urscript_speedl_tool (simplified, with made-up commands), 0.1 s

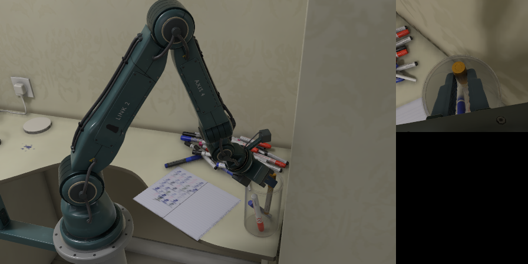R 159 721 837, 59 75 32, 57 -10 -81, 16. Camera 880, -2 56 83, 100 3 0

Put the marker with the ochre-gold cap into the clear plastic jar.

speedl(in_tool([-0.029, -0.006, 0.035, 0.00, 0.00, 0.00]), a=5)
rq_move(232)
